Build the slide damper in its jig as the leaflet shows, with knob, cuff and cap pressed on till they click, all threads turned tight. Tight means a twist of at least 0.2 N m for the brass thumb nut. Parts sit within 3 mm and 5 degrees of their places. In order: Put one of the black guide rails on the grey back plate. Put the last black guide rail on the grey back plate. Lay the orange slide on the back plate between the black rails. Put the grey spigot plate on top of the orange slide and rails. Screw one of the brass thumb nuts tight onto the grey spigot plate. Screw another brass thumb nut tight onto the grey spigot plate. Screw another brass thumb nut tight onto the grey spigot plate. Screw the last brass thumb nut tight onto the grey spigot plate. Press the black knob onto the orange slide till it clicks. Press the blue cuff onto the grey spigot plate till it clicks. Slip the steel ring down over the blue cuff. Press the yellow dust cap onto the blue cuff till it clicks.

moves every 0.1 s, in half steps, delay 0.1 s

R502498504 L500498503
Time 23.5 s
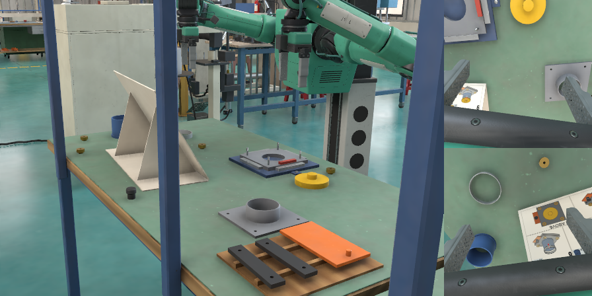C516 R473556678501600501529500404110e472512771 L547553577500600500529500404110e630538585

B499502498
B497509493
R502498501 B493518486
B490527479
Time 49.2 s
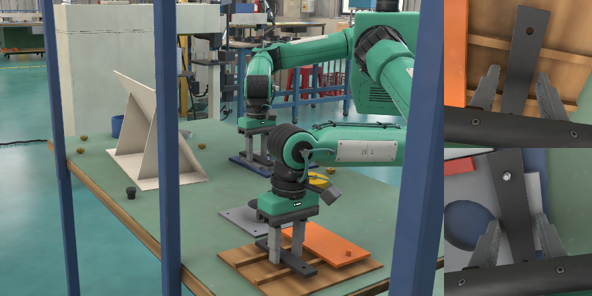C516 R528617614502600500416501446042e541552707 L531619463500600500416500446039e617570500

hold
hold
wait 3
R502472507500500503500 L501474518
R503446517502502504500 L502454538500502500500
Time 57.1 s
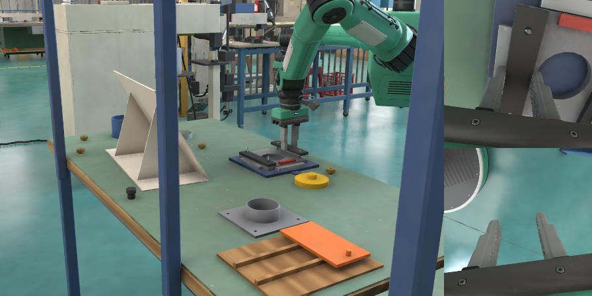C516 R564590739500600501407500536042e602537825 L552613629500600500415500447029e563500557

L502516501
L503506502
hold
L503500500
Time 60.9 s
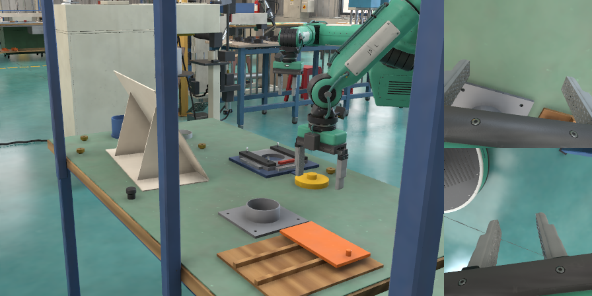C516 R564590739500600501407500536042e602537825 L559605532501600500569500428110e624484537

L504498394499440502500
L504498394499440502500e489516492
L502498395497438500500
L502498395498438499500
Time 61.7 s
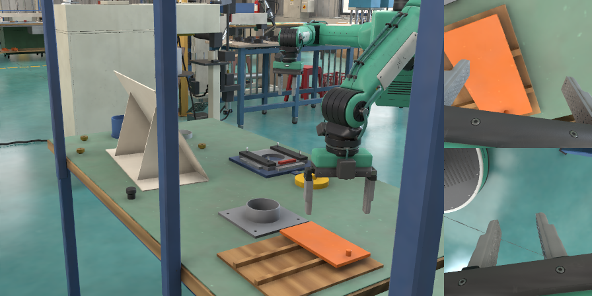C516 R564590739500600501407500536042e602537825 L560606486500600501599500511110e620493532

L505500405498442499500
L505500422497452500500
L504498444499468502500
L504498471499484502500
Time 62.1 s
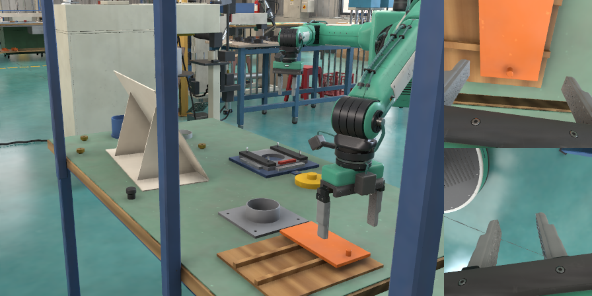C516 R564590739500600501407500536042e602537825 L561606468500600501587499549110e615504529

hold
hold
L502496504500500500500
L502496501
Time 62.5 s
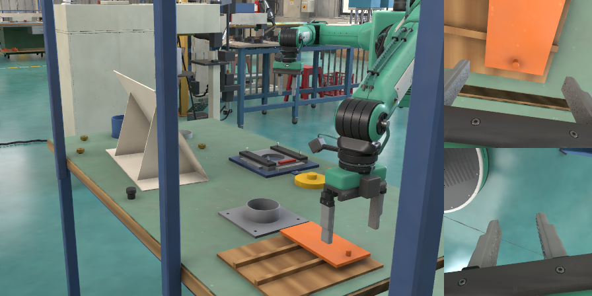C516 R564590739500600501407500536042e602537825 L561606465500600500585500552110e614506528

L502500501
L500516500
L499534502
L499542502
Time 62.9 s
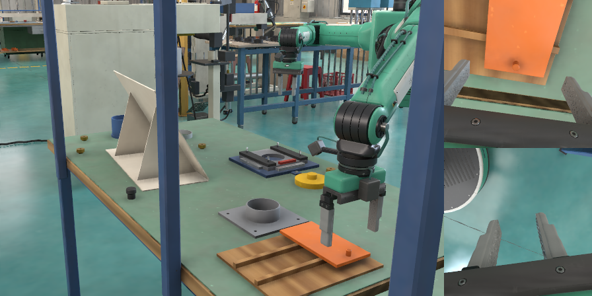C516 R564590739500600501407500536042e602537825 L561608465500600501585500552110e614508528

L499540502
L502532501
L503524502
L503512502
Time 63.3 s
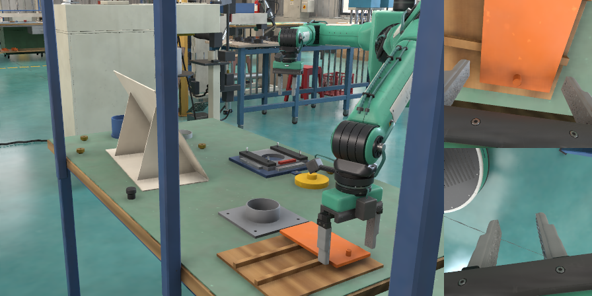C516 R564590739500600501407500536042e602537825 L560617465500600501585500552110e612513527

hold
hold
L502496501498500499460
L502496501498500499460
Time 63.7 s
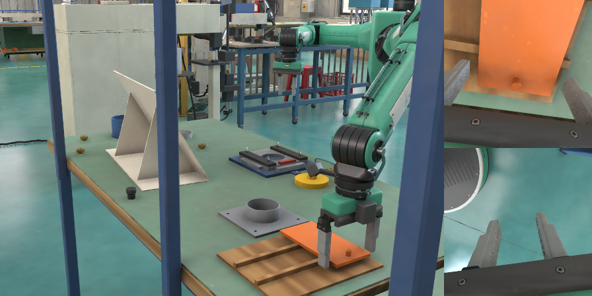C516 R564590739500600501407500536042e602537825 L561618465500600500585500552110e612515526

L502498501500500500460
L502498501500500500460
L502498501500500500490
L502498501500500500490
L502498501500500500490
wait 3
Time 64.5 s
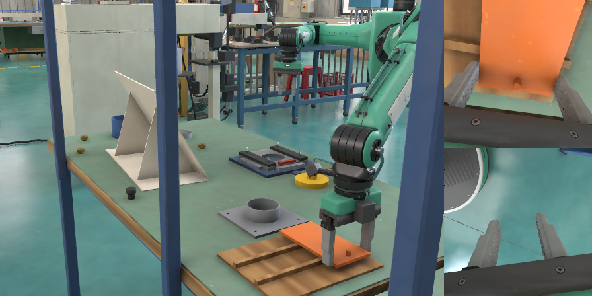C516 R564590739500600501407500536042e602537825 L560618465501600500585499552087e611515526

hold
L495474516500510500500e501476506
L486450537500524500500
L473442564502538501500
L463454587502548501500
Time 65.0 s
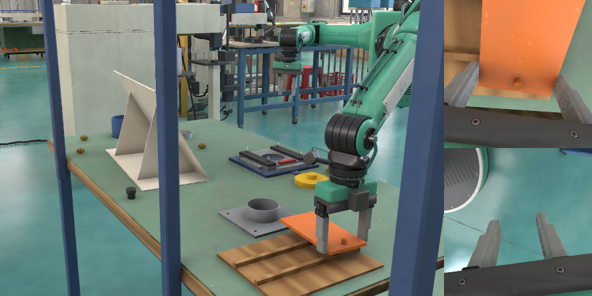C516 R564590739500600501407500536042e602536825 L558612470501600499591499542087e612509527

L456466597502552501500
L454472600502552501500
L454476600502552501500
L454478600502552501500e493482510
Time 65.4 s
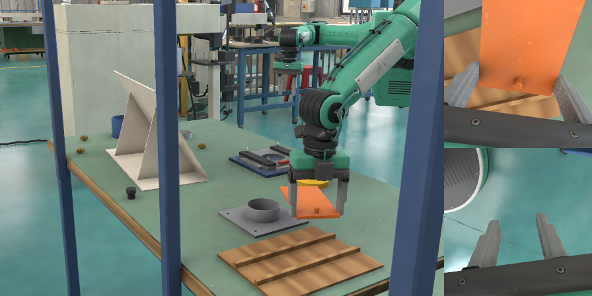C516 R564590739500600501407500536042e602537825 L548606490501600499600499505087e615500530

L454480603502552501500
L454482603503552500500
L454482600503552500500
L454484600502552501500
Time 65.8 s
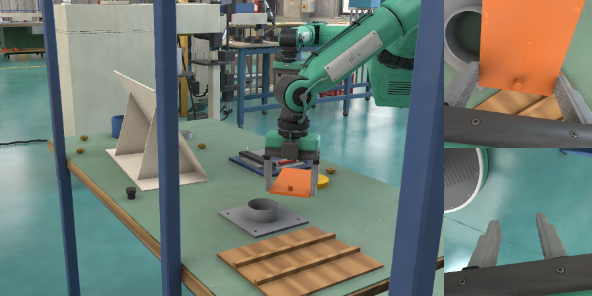C516 R564590739500600501407500536042e602537825 L537602511501600499594499466087e613496532

L453484602502552501500
L453486602500552500500
L453486602500552500500e468538494
L454486600503552500500e466548492
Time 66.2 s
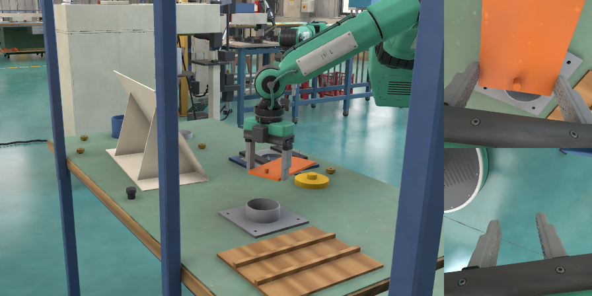C516 R564590739500600501407500536042e602537825 L526599533500600499574499432087e610500531

L456488601503552500500e465566490
L458492601502552501500e460586490
L469494589502544501500e469584492
L481494573502534501500e470550500
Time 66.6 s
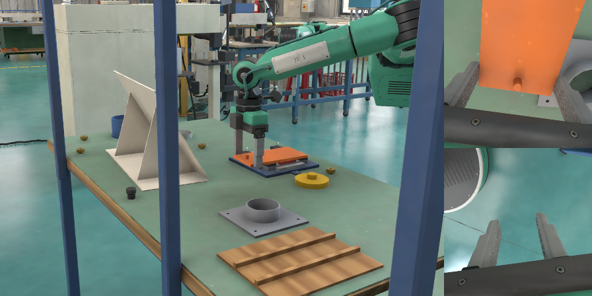C516 R564590739500600501407500536042e602537825 L516598554500600499543499410087e602513529

L489492566502532501500e461490516
L494496580502538501500e446446533
L497500602500546500500
L503502614500550500500
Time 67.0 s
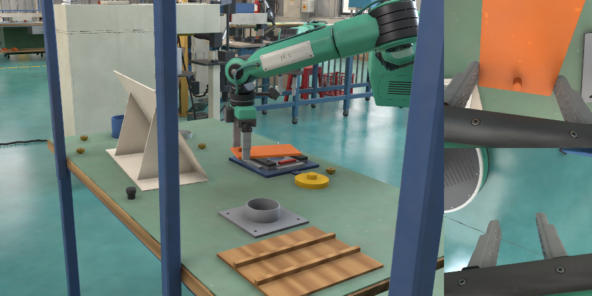C516 R564590739500600501407500536042e602537825 L513598569500600499517499402087e595514532

L512504613503552500500
L519506613503554500500
L526506611503552500500
L528506610501552498500
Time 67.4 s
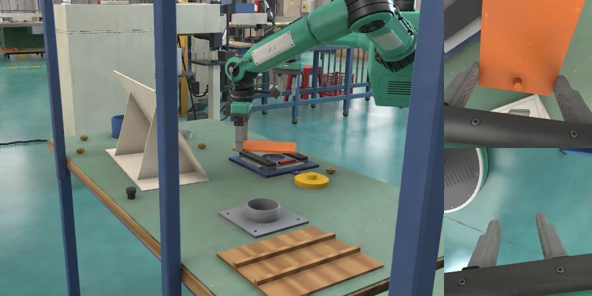C516 R564590739500600501407500536042e602537825 L514600593500600499479499402087e582504541

L530506608500552500500
L532508608502552501500
L534508606503552500500
L534510606501552498500
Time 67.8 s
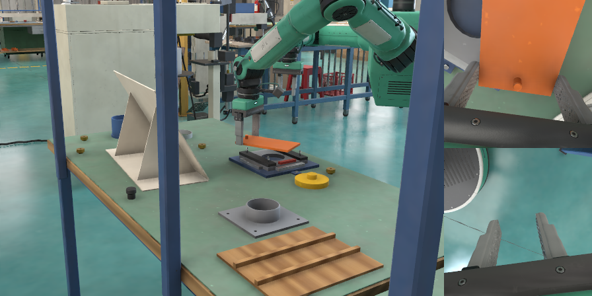C516 R564590740500600501407500536042e602537825 L520602617499600500443500418087e569498553

L534514602500550500500
L532516588500542500500
L524516565500534500500
L514510538502520501500
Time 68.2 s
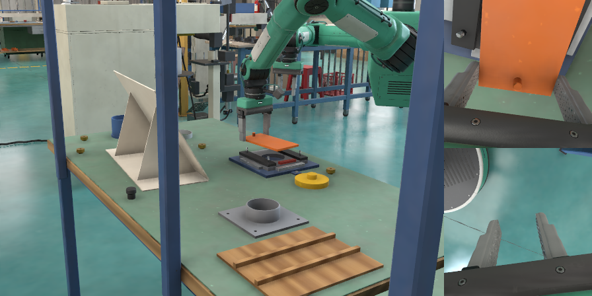C516 R564590740500600501407500536042e602537825 L526606637500600500419500442087e557495568

L508502513
L503496500500502500500
L501496498
hold
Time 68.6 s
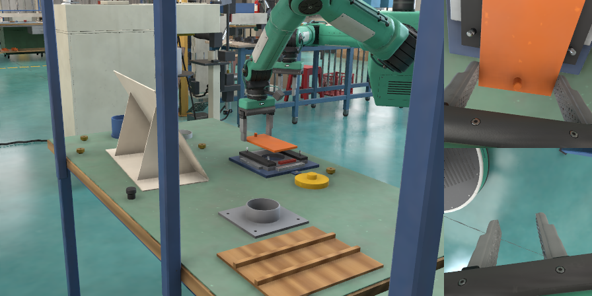C516 R564590739500600501407500536042e602537825 L527607640500600500415500447087e554495572

hold
L501510498
L503528500
L503534500
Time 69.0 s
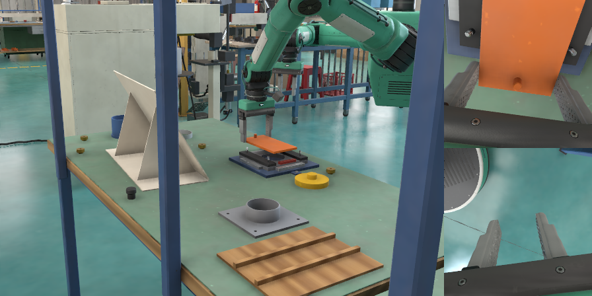C516 R564590740500600501407500536042e602537825 L527609640499600500415500447087e553495573

L503526500
L503520500
L503518500
L503512500
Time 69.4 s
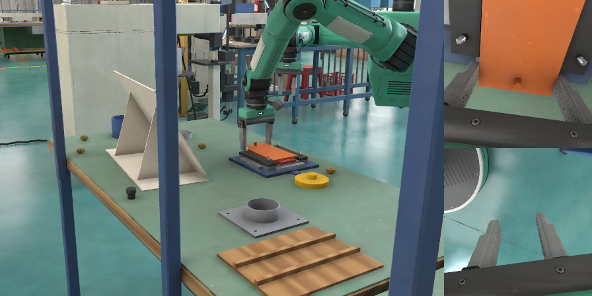C516 R564590740500600501407500536042e602537825 L527615640500600500415500447087e551498575

hold
hold
L502500501501500498513
hold
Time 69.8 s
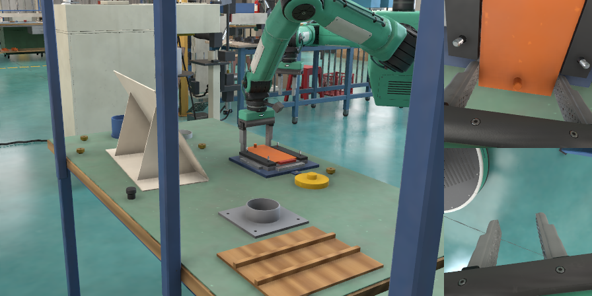C516 R564590740500600501407500536042e602537825 L527616640499600500415499447087e550499576

hold
hold
hold
hold
L502472494
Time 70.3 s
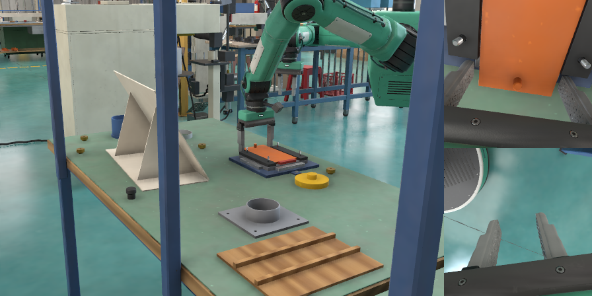C516 R564590740500600501407500536042e602537825 L527616640500600500415500447100e550499575

L500448483
L498444452
L499456420
L498472402
